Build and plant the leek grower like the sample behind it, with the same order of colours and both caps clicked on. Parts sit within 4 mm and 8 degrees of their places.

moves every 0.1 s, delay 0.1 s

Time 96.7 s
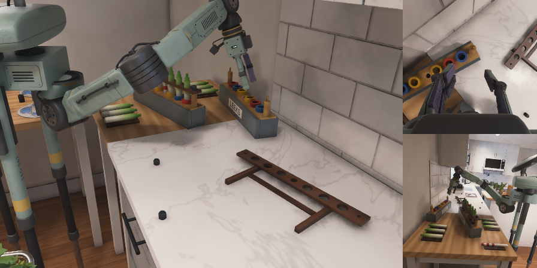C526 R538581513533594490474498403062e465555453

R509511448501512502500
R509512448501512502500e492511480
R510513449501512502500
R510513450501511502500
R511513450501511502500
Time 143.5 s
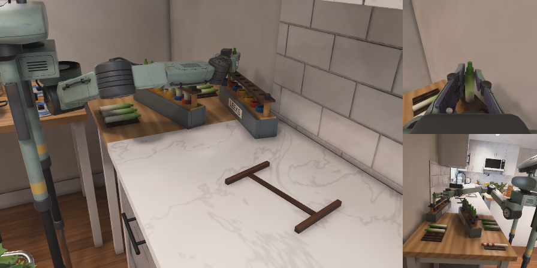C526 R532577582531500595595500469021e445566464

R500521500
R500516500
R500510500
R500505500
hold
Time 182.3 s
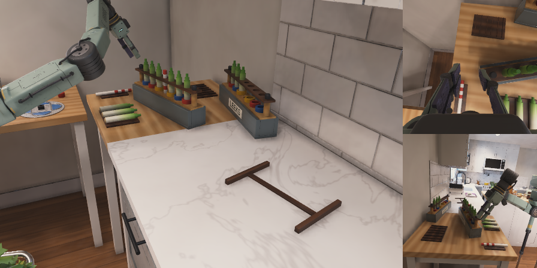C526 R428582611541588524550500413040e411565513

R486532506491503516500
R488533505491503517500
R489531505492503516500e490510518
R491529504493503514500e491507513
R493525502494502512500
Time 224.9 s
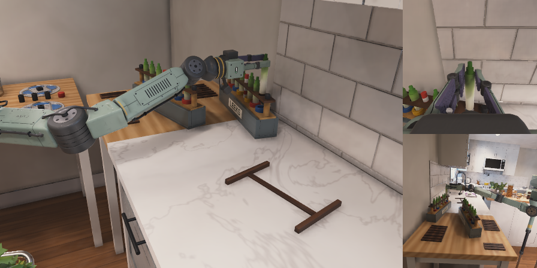C526 R548567518589501545545500411021e421590442

R500513500
R500518500
R500523500
R500525500
R500525500
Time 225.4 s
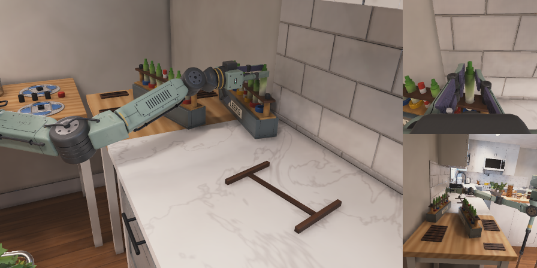C526 R548576518589501545545500411021e421597441

R500525500
R500522500
R500516500
R500509499
R500505499
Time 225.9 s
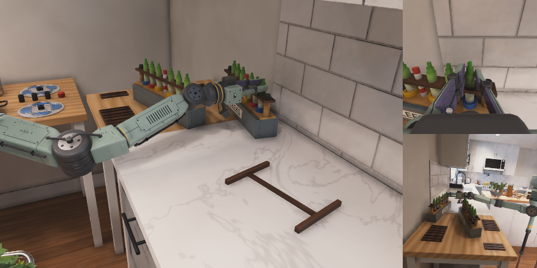C526 R548587518589501545545500411021e421606441

R500503500
hold
hold
R500500500
R500500500500500500510
hold
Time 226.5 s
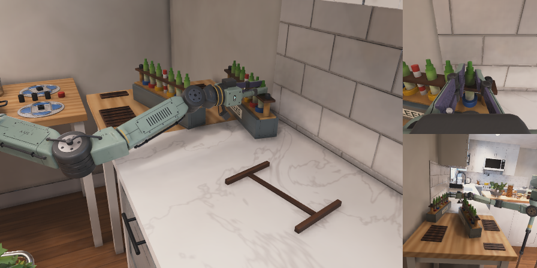C526 R548588518589501545545500411021e420608441

R500499500
hold
hold
hold
hold
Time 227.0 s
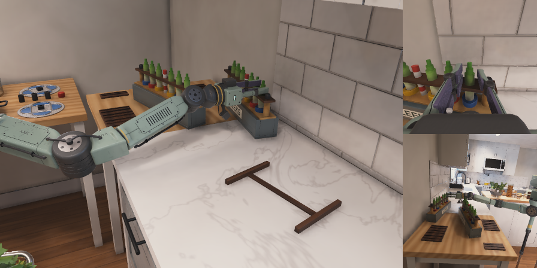C526 R548588518589501545545500411031e420608441

R492499495
R482496491
R472491487e487513476
R466485486500500500540e485510473
R466476488500500500540
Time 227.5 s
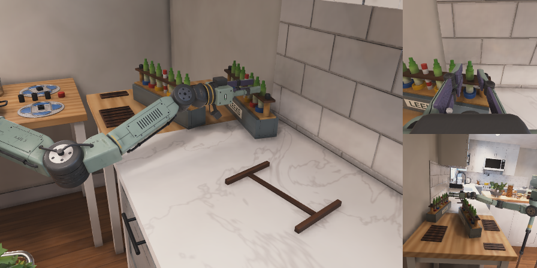C526 R539585513589501545545500411031e417611434

R468469491500500500540
R470465494500499500540
R471464495500499500540
R474468495500500500540
R477473495500500500540
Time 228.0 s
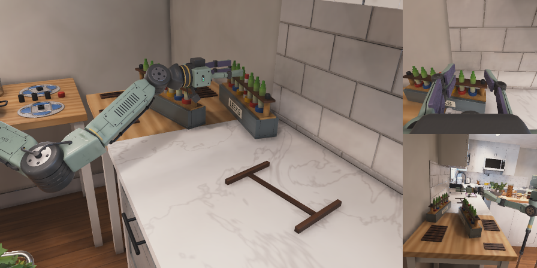C526 R523568509589500545545500411067e411606423

R482480495500500500540
R487486496500500500540
R493492498
hold
hold
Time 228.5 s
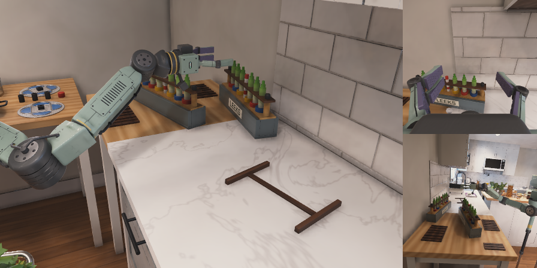C526 R515560507589500545545500411110e408600418

hold
hold
hold
hold
hold
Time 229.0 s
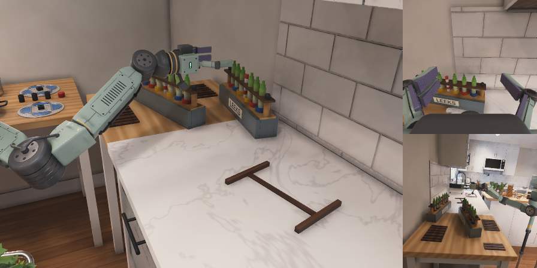C526 R515560507589500545545500411120e408600418

hold
hold
hold
hold
hold
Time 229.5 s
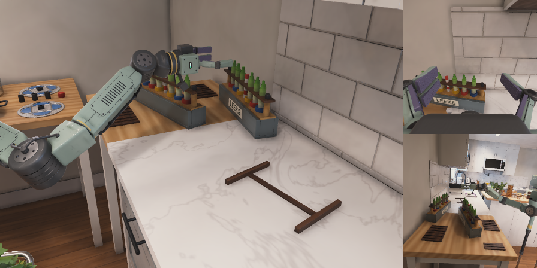C526 R515560507589500545545500411120e408600418

done
